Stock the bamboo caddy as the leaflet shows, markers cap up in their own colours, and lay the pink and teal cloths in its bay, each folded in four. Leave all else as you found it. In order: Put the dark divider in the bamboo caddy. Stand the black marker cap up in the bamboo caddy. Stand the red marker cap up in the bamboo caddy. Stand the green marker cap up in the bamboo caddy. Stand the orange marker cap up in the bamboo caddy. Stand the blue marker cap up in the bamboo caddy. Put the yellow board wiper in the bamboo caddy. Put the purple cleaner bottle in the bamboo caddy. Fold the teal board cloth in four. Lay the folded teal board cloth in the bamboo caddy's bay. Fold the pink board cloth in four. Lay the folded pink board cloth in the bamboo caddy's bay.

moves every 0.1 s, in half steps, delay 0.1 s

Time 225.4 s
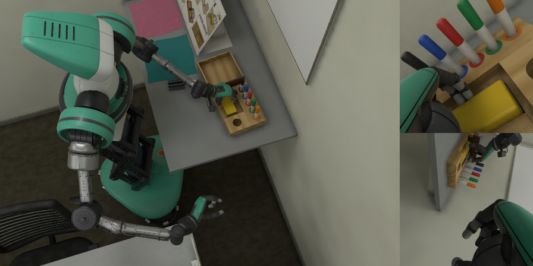C566 R501896350590541512488498599017t515524624i515569626m506544574r490540566l479539559e382861335 L514928483513599505407514465046t515484624i524423625m506423625r490457556l478458551e421888530

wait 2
Lt502472493i499515497m500514496
Lt501486498i500507499m500507499
Lt500501500i499500500m499500500
Li500499500m500499500
Lt500501500i500498500m500498500
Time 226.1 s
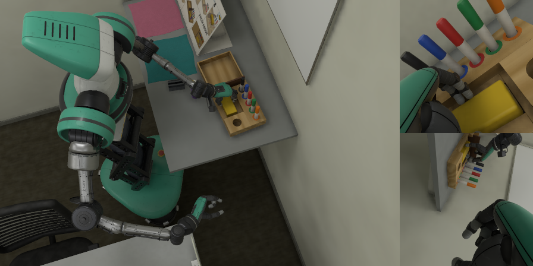C566 R501896350590541512488498599017t515524624i515569626m506544574r490540566l479539559e382861335 L514928483513599505407514465048t515486624i524423625m506422625r490457556l478458551e421888530

Lt500501500i500498500m500498500
Lt500503500i500497500m500497500
Lt500506500i500494500m500494500r500501502l500500502
Lt500504500i500496500m500496500r500502506l501502505
Lr500502504l501504505
